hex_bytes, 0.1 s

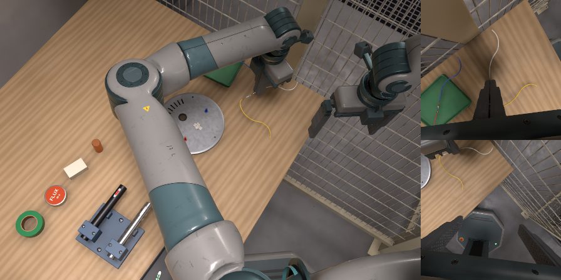R 354 862 392, 0 100 0, 100 0 9, 128. L 195 994 565, 0 100 0, 50 0 -86, 0. Camera 1041, 6 92 38, 100 -6 0

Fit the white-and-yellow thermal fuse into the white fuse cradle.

800800800800800800000800800800800800800FF0
